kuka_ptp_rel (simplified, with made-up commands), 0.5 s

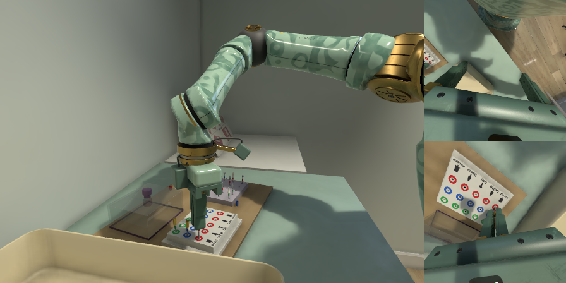R joints -50 120 40 111 116 -74 64, 460 -349 73, 0 0 -100, 0 100 0, 5. L joints 134 13 -81 119 -89 107 -106, 285 1 319, 0 0 -100, 0 100 0, 110. Torso joints 252. Base. Camera 611 65 335, -39 -89 -24, -92 40 0

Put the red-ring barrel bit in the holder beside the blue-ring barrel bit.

R: PTP_REL {A1 -1.22, A2 0.43, A3 -0.18, A4 -0.39, A5 -1.13, A6 1.43, A7 -0.19}
R: GRIP(0.2)
